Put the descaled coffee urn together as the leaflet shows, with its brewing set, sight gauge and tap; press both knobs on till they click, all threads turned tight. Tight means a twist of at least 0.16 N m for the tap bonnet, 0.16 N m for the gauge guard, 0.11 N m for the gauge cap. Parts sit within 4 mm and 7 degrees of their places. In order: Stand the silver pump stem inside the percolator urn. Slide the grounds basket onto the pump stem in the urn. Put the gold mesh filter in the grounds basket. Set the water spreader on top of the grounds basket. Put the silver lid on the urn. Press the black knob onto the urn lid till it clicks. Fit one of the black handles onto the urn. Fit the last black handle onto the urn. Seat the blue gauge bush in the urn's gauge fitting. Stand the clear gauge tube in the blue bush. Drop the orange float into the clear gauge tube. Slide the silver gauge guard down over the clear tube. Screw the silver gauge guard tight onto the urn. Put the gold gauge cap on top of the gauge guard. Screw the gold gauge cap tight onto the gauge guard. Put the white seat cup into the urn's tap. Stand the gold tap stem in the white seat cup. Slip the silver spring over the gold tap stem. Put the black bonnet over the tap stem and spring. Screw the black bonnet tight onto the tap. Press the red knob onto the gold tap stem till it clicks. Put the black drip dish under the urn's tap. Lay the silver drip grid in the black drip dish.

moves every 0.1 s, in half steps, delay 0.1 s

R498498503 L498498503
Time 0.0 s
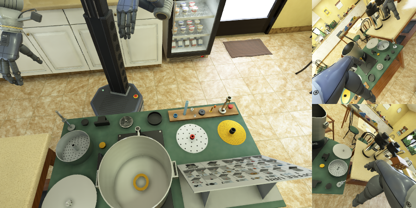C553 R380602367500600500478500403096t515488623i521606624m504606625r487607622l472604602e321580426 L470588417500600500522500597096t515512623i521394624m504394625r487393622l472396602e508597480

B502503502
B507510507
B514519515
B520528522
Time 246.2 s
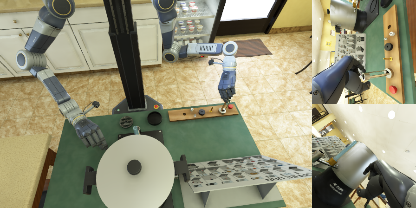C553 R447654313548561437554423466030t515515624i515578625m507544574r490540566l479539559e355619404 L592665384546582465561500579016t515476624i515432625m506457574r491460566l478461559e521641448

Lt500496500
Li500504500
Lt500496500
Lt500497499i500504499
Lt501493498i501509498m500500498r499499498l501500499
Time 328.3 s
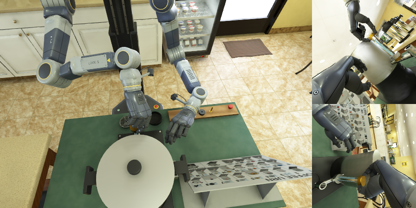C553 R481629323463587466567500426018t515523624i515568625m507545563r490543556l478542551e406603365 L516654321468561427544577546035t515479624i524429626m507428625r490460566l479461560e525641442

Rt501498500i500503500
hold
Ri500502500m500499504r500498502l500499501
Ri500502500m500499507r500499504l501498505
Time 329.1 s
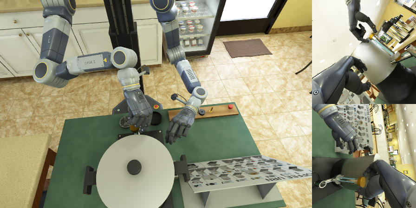C553 R482629323475586456587501451023t515520624i515573625m506543572r490541562l478539555e393604366 L516654321468561427544578546035t515479624i524429626m507428625r490460566l479461560e525641442

R487498505500408498500r500500502
R492500503502414500500l500500501
R492498499502420500500m500500501r500500501
R492496497500420498500l500501501
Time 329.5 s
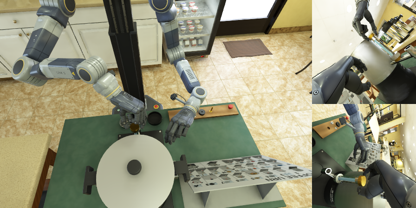C553 R480629324503587450600501509023t515520624i515573625m507543573r490540565l479538558e382601367 L515653321468561427544577546035t515479624i524429626m507428625r490460566l479461560e525641442

R492498497500416498500
R492498497502414500500l500501501
R494496495502414500500
R496496496500418498500
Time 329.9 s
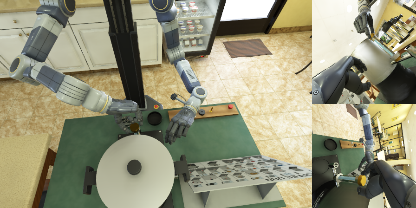C553 R480629323532587462576501565023t515520624i515573625m507543574r490540566l479539559e384599365 L515653321468561427544577546035t515479624i524429626m507428625r490460566l479461560e525641442

R498498496500422498500
R498498498500434500500t500505500i500496500
R500496502500464502500
R498498504500490502500t500505500i500496500
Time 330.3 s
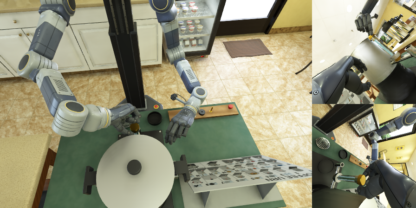C553 R480628322549586487525500597020t515522624i515572625m507543574r490540566l479539559e403589359 L516654321468561427544577546035t515479624i524429626m507428625r490460566l479461560e525641442

Rt500504500i500496500
Rt500502500i500499500
Rt501506499i501495499m500501499r500500499l500500499
Rt502510498i502491498m500500497r500500497l501500497
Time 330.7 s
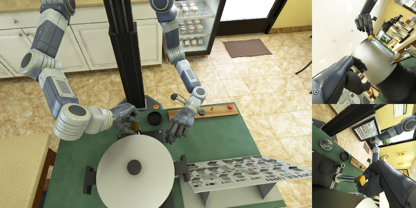C553 R480628322549586488524501597017t514524625i515570625m507543574r490540566l479539559e403589359 L515653321468561427544577546035t515479624i524429626m507428625r490460566l479461560e525641442

Rt502511497i502489498m500500497
R498500504500512500500t502512497i501488498m500500497r500500497l501501497e484502500
R499500506500542500500m500500497r500500497l500500498
R499500508500566500500m500500497l500500498
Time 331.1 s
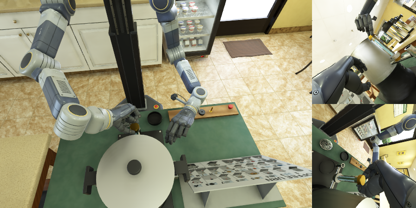C553 R480628322548587486527501596015t515526624i516569625m507543571r490540563l479540556e401589359 L516654321468561427544577546035t515479624i524429626m507428625r490460566l479461560e525641442

R501498510500578498500m500500497r500500497l500500498e421544528
R503500508500584498500e429532529
R505500509500586500500m500500497r500501497l500501498
R505498509500584500500
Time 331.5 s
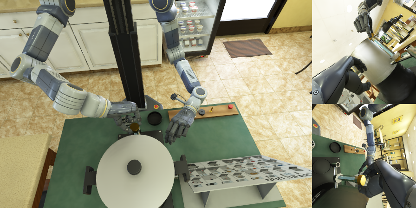C553 R480629323530587460580501560015t515526624i515569625m507543567r490540559l479540553e382598365 L515653321468561427544577546035t515479624i524429626m507428625r490460566l479461560e525640442

R507498507498578498500
R507500507498576498500m500501498r499501499l500501499
R507500507500578500500
R510498505500582500500
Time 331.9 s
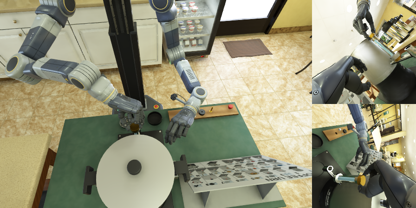C553 R480629323506587450599500513016t514525624i515568625m507544564r490541557l478541552e380599366 L515654321468561427544577546035t515479624i524429626m507428625r490460566l479461560e525640442

R510498501498588500500m500501499r500501499
R510498499498598500500
R510498497498602500500
R508496501498566500500
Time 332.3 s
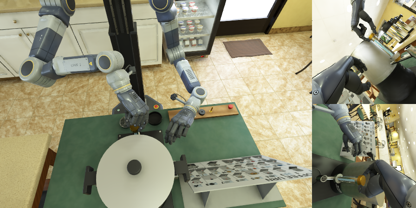C553 R481629323471587461580500441017t514525624i515568625m507545563r490542556l478542551e402601363 L515653321468561427544577546035t515479624i524429626m507428625r490460566l479461560e525640442

R506496503498524502500
hold
Rt505513497i502491497l500500499
Rt503510498i501493498
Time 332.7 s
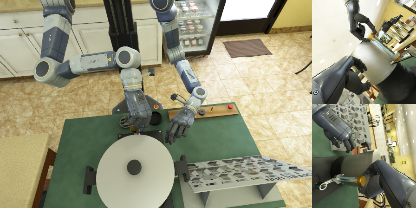C553 R481629323464587467567499426017t513524624i515568625m507545563r490542556l478542551e406600363 L515653321468561427544577546035t515479624i524429626m507428625r490460566l479461560e525640442

Rt501503500i500498500l501500500
Rt499499500i499501500l500500501
Rt500498500i500502500
Rt500497500i500503500
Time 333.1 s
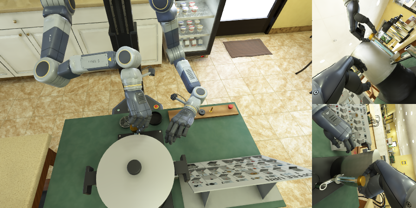C553 R482628323464587466567499426020t513522625i514569625m507545563r490543556l478542551e406600363 L515653321468561427544577546035t515479624i524429626m507428625r490460566l479461560e525640442

Rt500497500i500504500
Rt501497500i500504500m500499505r500500503l501499503
Rt501499500m500498507r500499504
Rt502500500m500498507r500497505l501498505
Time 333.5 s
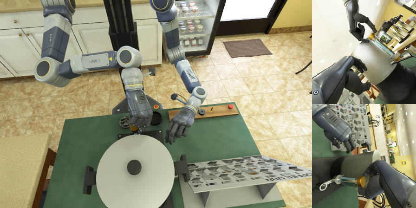C553 R482628323463587466567500426024t513519625i515573625m507545564r490543557l478541552e406600363 L516654321468561427544577546035t515479624i524429626m507428625r490460566l479461560e525640442

Rm499500506r500498505l500500503
R498498504500492500500m499500505r500499505l500500503e488494497
R493500505500452500500r500501503l500500502e440500500
R487500505500412500500r500500502
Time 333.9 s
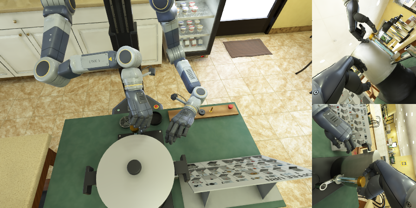C553 R482628323465587464572500431024t515519625i515574625m506543573r490540564l478540557e401600363 L516654321468561427544578546035t515479624i524429626m507428625r490460566l479461560e525640442

R485500506500402500500
R487498507500408500500r500500501l501500501
R492500503500414500500
R492498499500420498500l500499501
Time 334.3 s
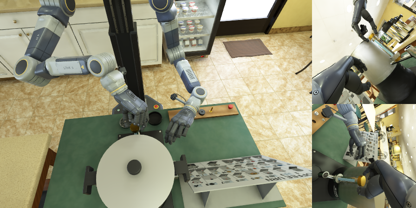C553 R481629324492586450599501486024t515519625i515575625m506543574r490540566l478540559e385600365 L515653321468561427544577546035t515479624i524429626m507428625r490460566l479461560e525641442

R492498499502424498500
R492498497502422498500
R492498497500418500500
R494498497500416500500l501500500
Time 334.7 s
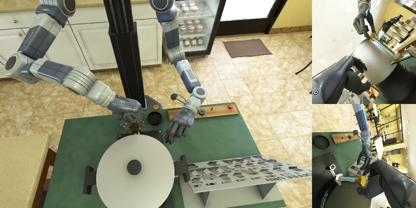C553 R480629323521587455590501543024t515519625i515575625m506543574r490540566l478539560e380598366 L515653321468561427544577546035t515479624i524429626m507428625r490460566l479461560e525641442

R494498497500416500500
R496498496502420500500e578458470
R498498496502424500500t500502500i500499500
R498496498500444500500t500506500i500495500
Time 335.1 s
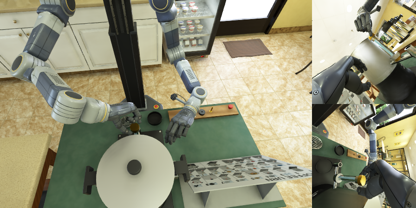C553 R480629323544587476548501588024t515519625i515575625m506543574r490540566l479539560e393593361 L515653321468561427544577546035t515479624i524429626m507428625r490460566l479461560e525641442

R500498502500474500500
Rt500505500i500495500
Rt500500499i500495500
Rt500502499i500498499
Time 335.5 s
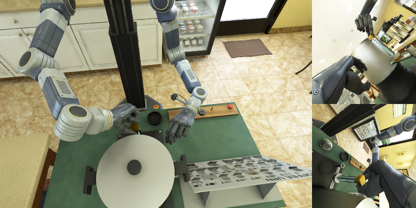C553 R480628323549586488524500597018t515524625i515570626m506543574r490540566l479539560e403588358 L516653321468561427544577546035t515479624i524429626m507428625r490460566l479461560e525641442

Rt501507499i501494499m500501499r500500499l500500499
R498498502t501512498i501491498m500500497r500500497l500500497
Rt501513498i501489498l501500497
R498500504500520500500t501512497i501489497m500500497r500500497
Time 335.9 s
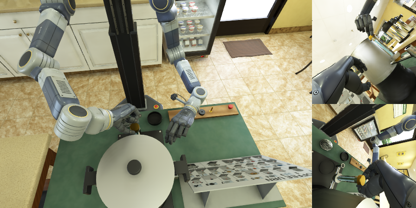C553 R480628322549587488524500597016t515525624i515569625m506543572r490540565l479539558e403588358 L515654321468561427544577546035t515479624i524429626m507428625r490460566l479461560e525641442

R499500508498552500500m500500497r500500497l501501497e430532513
R499500510498570500500m500500497e413540523
R501498510500578498500m500500497r500500497l500500498e421536528
R503498508500582498500m500500497r500500497l500500498
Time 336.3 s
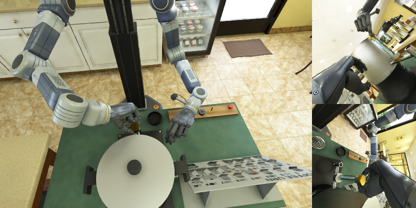C553 R480629323541587472554501584015t514525624i515568625m506543569r490540561l479540555e390593361 L515653321468561427544577546035t515479624i524429626m507428625r490460566l479461560e525641442

R505498509500584498500
R505500509500580498500t503512498m500500497r500501498l500501498e472516515
R507500509500578498500e495522512
R507498507500576500500e518516502
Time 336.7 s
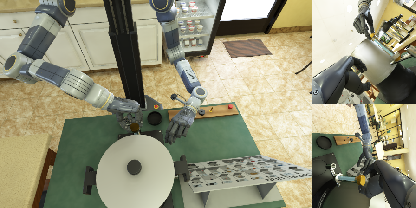C553 R480629323518587454593501538016t514525624i515568625m506543565r490540558l479540553e379598366 L515654321468561427544577546035t515479624i524429626m507428625r490460566l479461560e525641442

R509498507498578500500m500501499r499501499l500501499
R510498505498584500500
R510498503498590500500
R512498499498600500500t504513497m500501499r500501499
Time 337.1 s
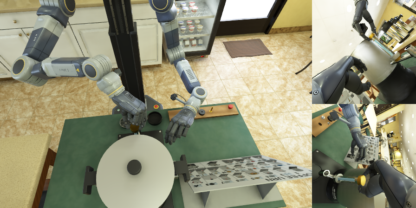C553 R481629323489587451598500479016t513525625i515568625m506544563r490542557l478541551e386601365 L515653321468561427544577546035t515479624i524429626m507428625r490460566l479461560e525641442

R510496499498596500500t503508498i501493499e612488486
R508496503498558500500t500502500i500499500m500499500
Rt500499500i500501500m500499501r500499501
Rt500498500i500503500
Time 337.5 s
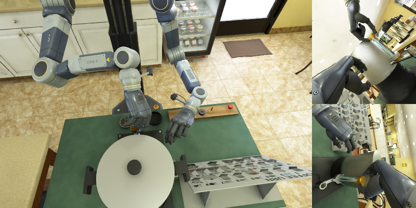C553 R481629323464587466568499427018t513524625i515568625m506545562r490542556l478541551e405600363 L515654321468561427544577546035t515479624i524429626m507428625r490460566l479461560e525641442

Rt500498500i500504500
R498498500t500497500i500504500
Rt500497500i500501500m500500501r500500501l500500501
Rt501498500i500501500m500499505r500500502l500499503
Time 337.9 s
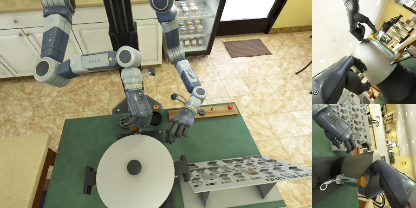C553 R482629323463587466567499426023t513520625i515573625m506544563r490541557l478541551e406600363 L515653321468561427544577546035t515479624i524429626m507428625r490460566l479461560e525641442

R496500504500486500500t502500500m500500506r500499506
R491500505500444500500m500500506l501498505
R489500507500408500500m500500506r500500503e394508511
R487498507500402500500m500499503r500500502l500500503e396496513
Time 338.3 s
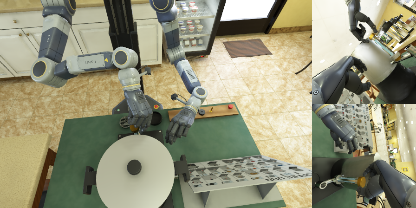C553 R482629323470587460580500440024t514519625i515573625m506544569r490540562l478540555e400601364 L516654321468561427544578546035t515479624i524429626m507428625r490460566l479461560e525641442

R487498505500410500500m500500502r500500502l500500502
R490500503500416500500m500501501r500500502l500500502
R492500499502420500500m500501502r500500502
R492498497502422498500
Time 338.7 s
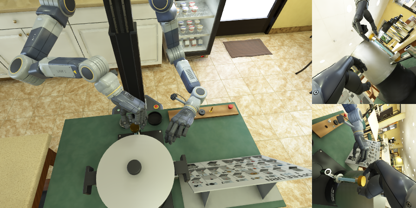C553 R481629323501586449600501504024t515520625i515574625m506543573r490540565l478539558e381599366 L515653321468561427544577546035t515479624i524429626m507428625r490460566l479461560e525641442

R492496497500422498500
R492498497500418500500
R494498497502416500500
R496498498502418498500
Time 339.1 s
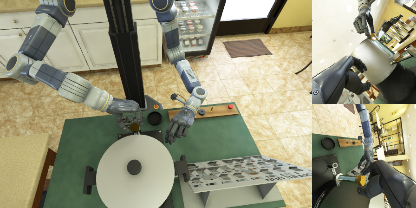C553 R480629323532587462575501566024t515520625i515574625m506544574r490540566l478539559e385596363 L515653321468561427544577546035t515479624i524429626m507428625r490460566l479461560e525641442

R498498498500420500500
R498498496500424500500t500504499i500498500
R498496500500450500500t500506499i500496500
R500498504500480500500t500505500i500496500
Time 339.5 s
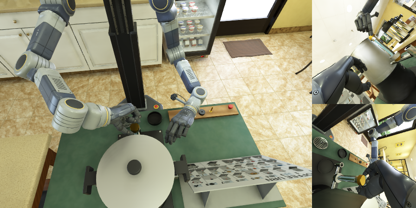C553 R480629322549586486528500596021t515522624i515573625m506544574r490540566l478539559e402589359 L515654321468561427544577546035t515479624i524429626m507428625r490460566l479461560e525641442

Rt500503500i500496500
Rt500498500i500496500
Ri500495500
R498500502t501504499i501497499
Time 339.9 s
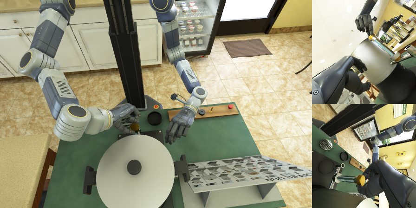C553 R480629323549586488524500597019t515522624i515569625m506544574r490540566l478539559e403588359 L515653321468561427544577546035t515479624i524429626m507428625r490460566l479461560e525641442

Rt501509498i501494498m500500497r500500498l501500498
R498498502500502502500t501508499i501495499r500500497e496490500
R498500504500526502500m500500497r500500497l501500497
R497500506500558500500i500494499m500500497r500500497
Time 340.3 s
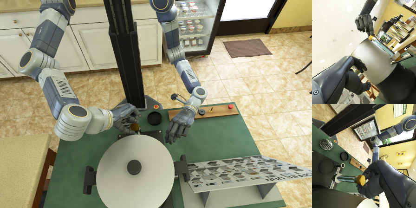C553 R480629323549587488524500597017t515524624i516568625m506544572r490540564l479539558e402588358 L516654321468561427544577546035t515479624i524429626m507428625r490460566l479461560e525641442

R499500510498574498500t501507499i501493498m500500497r500500497l500500498
R501498510498578498500i501491498m500500497r500500497l500500498e425536528
R503498508500582500500t502509498i501491498m500500497r500500497l500501498e437520523
R505500509500584500500t503511498i501490498m500500497l500501498e454510517
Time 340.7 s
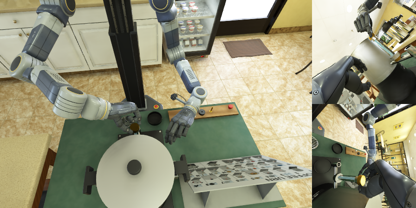C553 R480629323533587463573501568016t514524624i516568625m506544568r490540560l479539555e383596364 L515653321468561427544577546035t515479624i524429626m507428625r490460566l479461560e525641442

R505500509500580498500m500500497r500501497l500501498e476518516
R505498509500578498500t503511498i501489498m500500497l500501498e499524512
R507498507500578498500m500501498
R510498505498580498500m500501498r499501499l500501499
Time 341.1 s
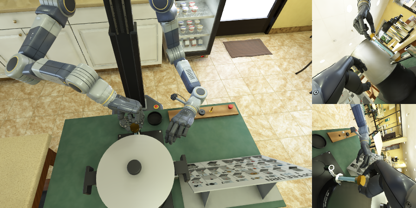C553 R480629323510587451598501521016t514525624i515568625m506544565r490541557l479541552e380599366 L515653321468561427544577546035t515479624i524429626m507428625r490460566l479461560e525641442

R510498505498584500500
R510498503498590500500
R510498499498602500500r500502499
R510496499498590500500e608490489
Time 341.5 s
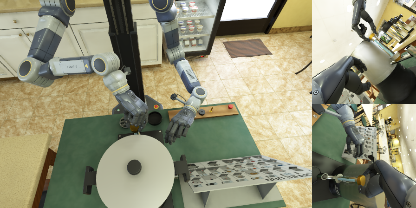C553 R481629323475587457587500451017t514525624i515568625m506545563r490542557l478542551e399602364 L515653321468561427544577546035t515479624i524429626m507428625r490460566l479461560e525641442

R508496503498550500500e561488494
hold
Rt505513497i502491497
hold
